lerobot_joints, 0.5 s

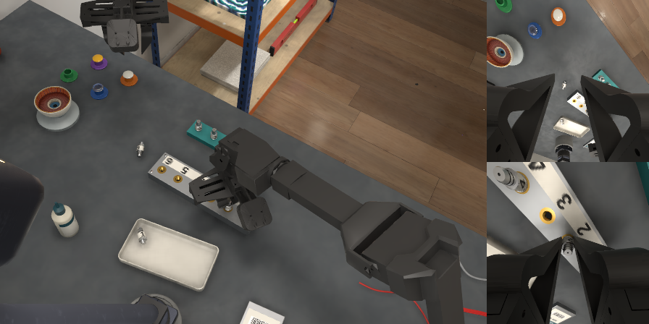R joints 66 32 78 -1 68 -163, 263 -17 42, 2 1 -100, 76 -65 0, 14. L joints 31 7 87 0 85 -117, 403 264 195, 2 -1 -100, 53 -85 2, 33. Camera -163 -172 882, 52 17 -84, 41 -91 8
{"right_j1.pos": 66.1, "right_j2.pos": 32.4, "right_j3.pos": 78.0, "right_j4.pos": -0.5, "right_j5.pos": 68.5, "right_j6.pos": -163.2, "right_grip.pos": 22, "left_j1.pos": 31.2, "left_j2.pos": 7.1, "left_j3.pos": 86.8, "left_j4.pos": -0.3, "left_j5.pos": 84.8, "left_j6.pos": -116.8, "left_grip.pos": 49}

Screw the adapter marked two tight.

{"right_j1.pos": 66.1, "right_j2.pos": 32.4, "right_j3.pos": 78.0, "right_j4.pos": -0.6, "right_j5.pos": 68.5, "right_j6.pos": -120.1, "right_grip.pos": 17, "left_j1.pos": 31.2, "left_j2.pos": 7.1, "left_j3.pos": 86.8, "left_j4.pos": -0.3, "left_j5.pos": 84.8, "left_j6.pos": -116.8, "left_grip.pos": 49}
